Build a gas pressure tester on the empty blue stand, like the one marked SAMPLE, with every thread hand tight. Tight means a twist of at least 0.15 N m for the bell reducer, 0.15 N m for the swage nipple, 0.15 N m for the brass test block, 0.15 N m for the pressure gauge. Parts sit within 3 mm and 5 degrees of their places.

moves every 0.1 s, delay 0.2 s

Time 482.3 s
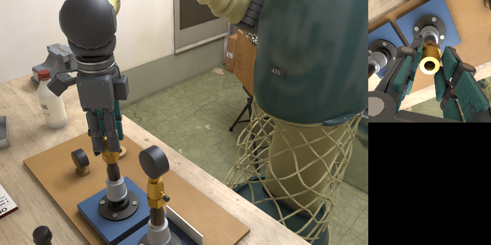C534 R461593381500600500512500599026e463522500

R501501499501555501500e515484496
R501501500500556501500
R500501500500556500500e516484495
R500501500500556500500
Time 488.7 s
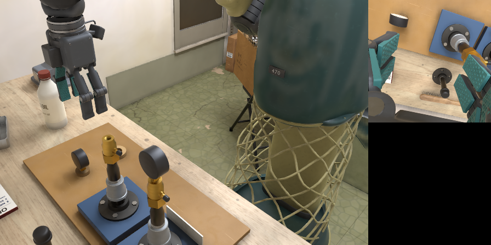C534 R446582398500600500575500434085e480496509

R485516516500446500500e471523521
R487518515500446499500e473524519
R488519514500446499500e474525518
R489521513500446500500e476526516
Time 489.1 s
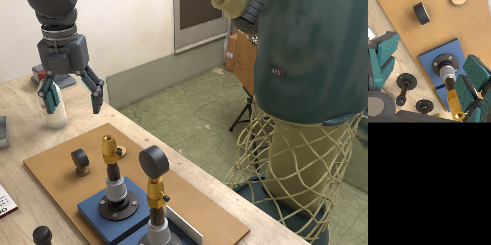C534 R440588405500600500600500500085e466506519

R491523511500446500500e477527514
R492524509500446500500e479527512
R493524508500446500500e481526510
R495525507500446500500e483527508
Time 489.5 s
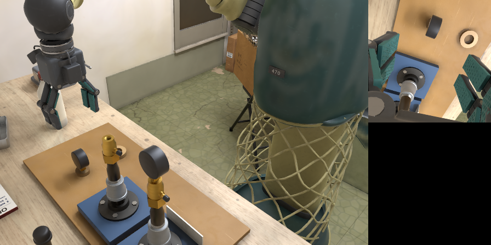C534 R435598411500600500561500580085e455517527

R496526506500446500500e485526507
R497526504500448500500e486526505
R498524502500452499500e488524503
R499520502500460500500e491519502
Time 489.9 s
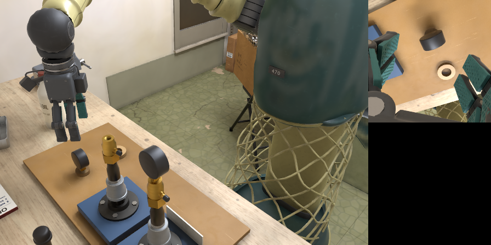C534 R432609414500600500484500599085e448528531

R500516501500470500500e494514501
R501512501500483500500e496510500
R500509500
R500505500
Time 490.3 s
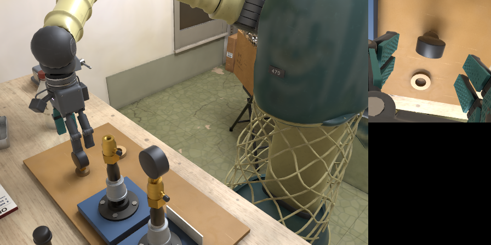C534 R432617415500600500438500578085e444537532

R501502500
hold
hold
hold
hold
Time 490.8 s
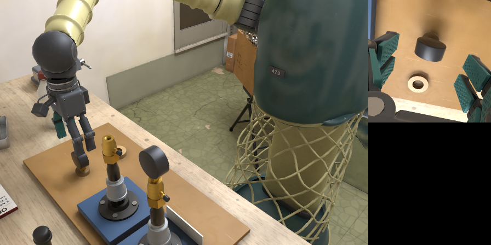C534 R432620415500600500434500575085e443538532

R500509500500499500500
R500518501
R500526501500499500500
R500529500500499500500e496513497
R501526500500499500500e496514497
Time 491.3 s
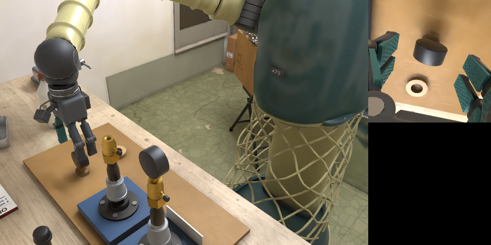C534 R432624415500600500433500575085e443540531

R501521500e497510498
R500514501e498506499
R500508500e499504499
hold
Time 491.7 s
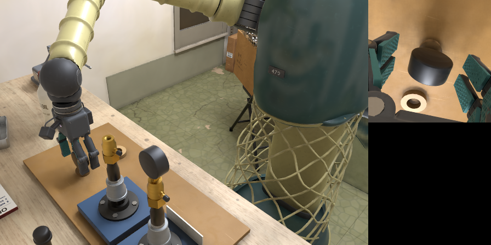C534 R431636415500600500433500574085e441545530

R501501500
hold
hold
R500499499500500500460
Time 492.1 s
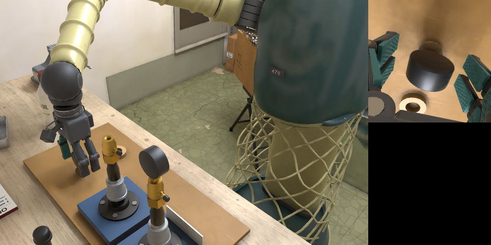C534 R431637415500600500433500574085e441546530

R500499499500500500460
R500500500500500500460
R501500500500500500460
R501500500500500500490
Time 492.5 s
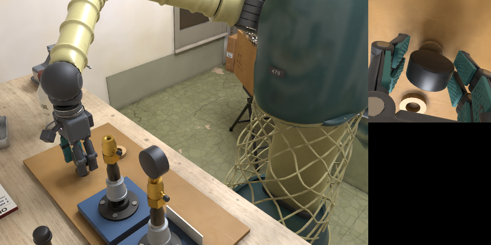C534 R431637415500600500433500574050e441546530

R500500500500500500490
R500499500500500500490
R500490500
R501478500
R505462498e504484504
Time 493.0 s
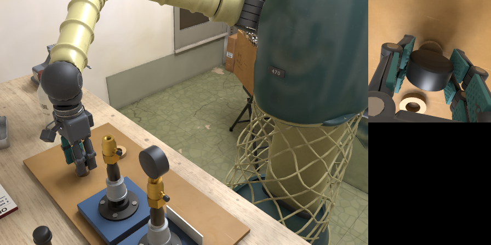C534 R431637415500600500433500574049e441546530

R509450497e507478503
R514445494501501500500e510475499
R519443490e512475496
R522444487501501500500e513475492
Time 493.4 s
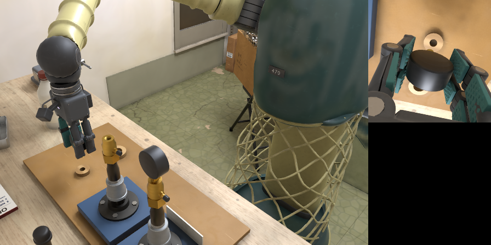C534 R433623414500600500433500574049e443539531

R524446485e514475489
R525448481500501500500e516476485
R526450477500501500500e518477480
R528454472500501500500e520480474
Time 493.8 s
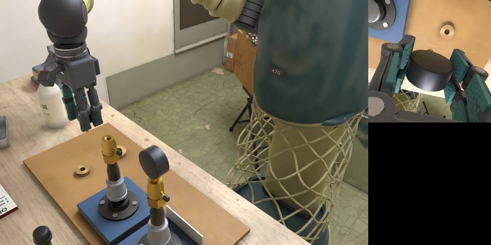C534 R443596408500600500434500575049e449528528

R528458468e522482469
R527469462500501500500e522489463
R523481459e522495459
R517498463500501500500e517502464
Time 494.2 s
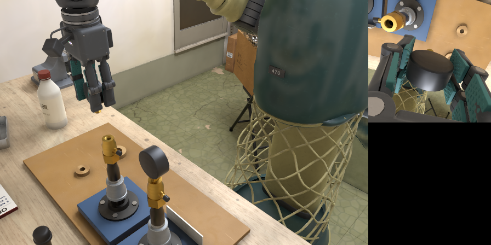C534 R455576396500600500435500576049e457519518

R511510472e509507474
R505514485
R501511495
R500505500
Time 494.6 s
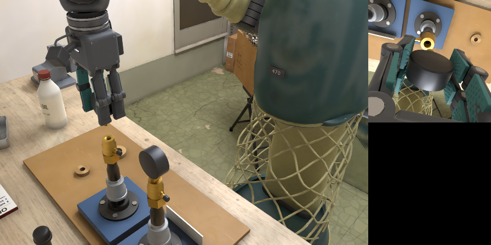C534 R461576382500600501436500577049e464519502

hold
R500500500
hold
R500501500
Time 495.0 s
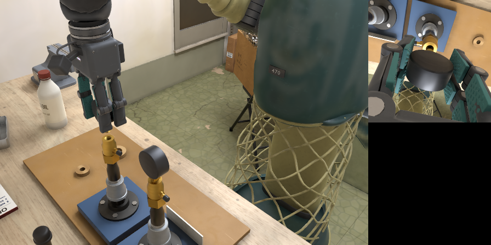C534 R462579381500600500436500577049e464521501

R501503500
R501507500
R500508500
R500508500
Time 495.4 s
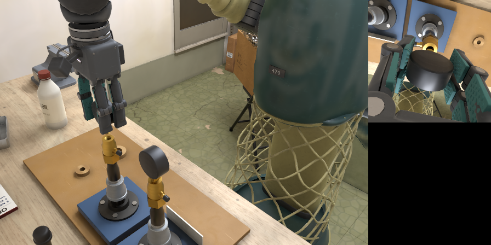C534 R462580381500600500436500577049e464521501

R500506501
R501505501
R501503500
R500503500
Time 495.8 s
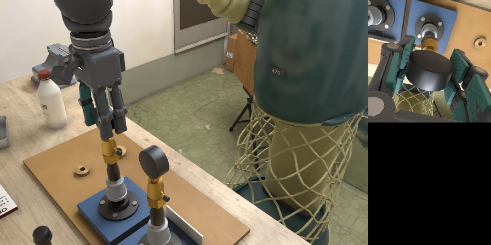C534 R461583381500600500436500577049e463522501

hold
hold
R500501500500523501500e504496499
R500501499500546501500
R501501499500554501500
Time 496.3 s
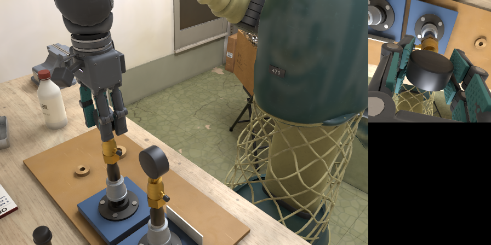C534 R461584381500600500436500577049e463522501

R500501500500555501500e512484498
R500501500500555500500
R500501500500554500500
R501501499500554501500e515483496
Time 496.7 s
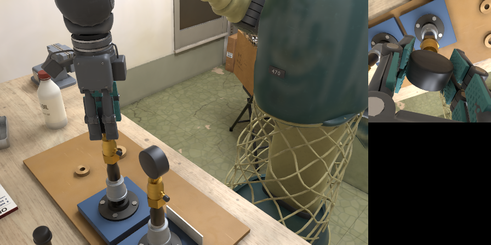C534 R462584381500600500505500600049e468516500

R501501499500554501500
R500501500500554500500
R500501500500555500500e518484495
R501501499500554501500
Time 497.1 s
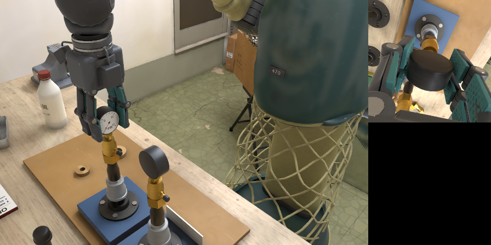C534 R462584381500600500569500573049e474509499

R500501499501554501500
R500501500500554501500e521486492
R500501500500555501500
R500501500500555501500
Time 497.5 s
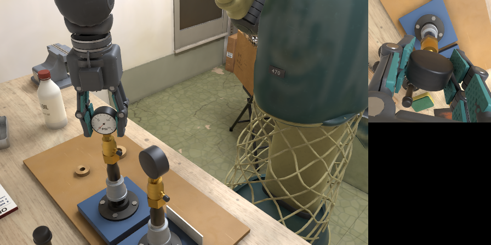C534 R462584381500600500599500490049e483502496

R500501499501554501500
R500501499501554501500e526488488
R500501500500554501500
R500501500501554501500
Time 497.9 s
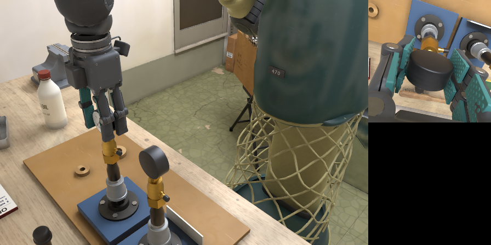C534 R462584381500600500560500420049e493496492

R500501500501554501500e530493485
R500501500501555501500
R500501500501555501500
R500501500501554501500e529497483
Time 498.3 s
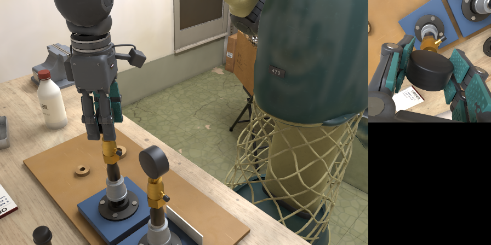C534 R462584381500600499483499401049e505492487

R500501500501550501500
R500501500501532500500
hold
hold
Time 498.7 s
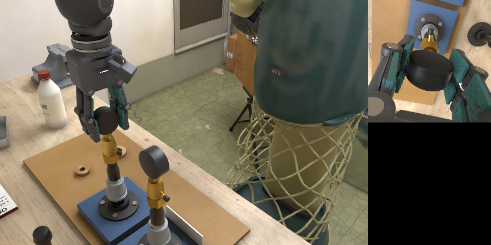C534 R462584381500600499423500436049e517490481

hold
R500501500501500500520
hold
hold
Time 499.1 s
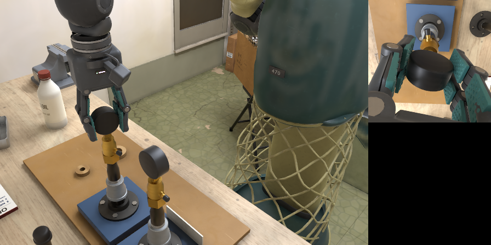C534 R462584381500600500412500452049e519490480

hold
R500500500500487500500
R500500500500464500500
R500500500500448500500
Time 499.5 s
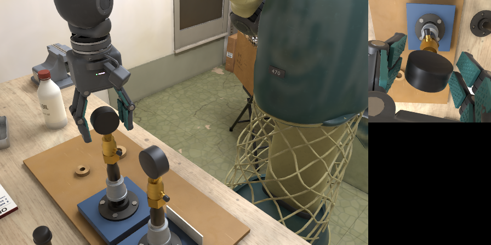C534 R462584381500600500412500452069e519490479

R500500501500443499500e467503518
R501499500500443499500
R500500500500444499500
R501500499500443499500e469510514
